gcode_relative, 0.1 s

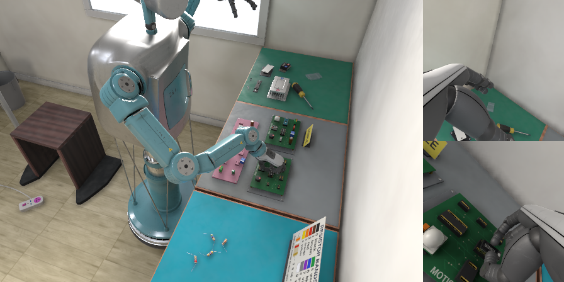R 547 -64 11, 4 1 -100, 100 4 4, 4, tips 17 33 106, 19 59 108, 6 45 62. L 263 478 397, 73 -38 -57, -49 -87 -5, 96, tips 15 12 123, 21 -106 124, 4 -106 125. Base. Camera 594 -904 1020, -23 66 -72, 94 33 0

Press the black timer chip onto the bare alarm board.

T1 G91 G1 X-0.1 Y0.3 Z0.3 A0.0 B0.0 C-1.3 S0.0
